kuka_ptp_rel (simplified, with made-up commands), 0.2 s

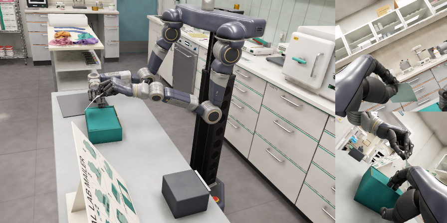R joints 33 28 -25 62 97 -83 -93, 535 -118 911, 24 70 -67, 19 64 74, 45, tips 15 17 125, 24 76 125, 7 78 125, -10 40 66, -21 39 59. L joints -24 10 5 100 29 -20 -19, 568 -21 1033, 69 -47 -55, -55 16 -82, 0, tips 15 -40 124, 24 -48 125, 6 -55 124, -10 -43 56, -22 -42 51. Torso joints 609. Base. Camera 982 1010 1519, -54 -71 -46, -82 57 7

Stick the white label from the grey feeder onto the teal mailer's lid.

R: GRIP(29.2)
L: PTP_REL {A1 0.02, A2 -0.01, A3 0.00, A4 0.00, A5 0.06, A6 0.00, A7 -0.05}
L: SET_thumb({thumb_x 1.4, thumb_y -0.1, thumb_z 0.0})
L: SET_middle({middle_x -0.2, middle_y 1.9, middle_z -1.4})
